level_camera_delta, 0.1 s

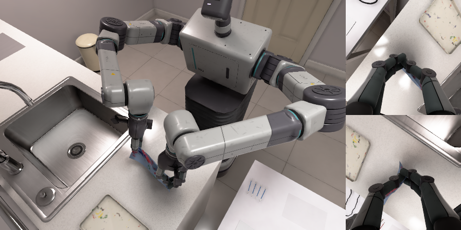R -154 655 364, -20 97 -16, 0 16 99, 0, tips 0 -6 145, 12 1 147, -12 6 147. L -35 655 234, -17 97 -20, -98 -17 -2, 0, tips 0 3 146, 12 -2 147, -12 -6 147. Camera 760, -3 80 60, 100 4 0

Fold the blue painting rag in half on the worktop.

R483498471493488506500t500512494i500492496m500489495 L498497484493488505500t500489494i500510495m500510495
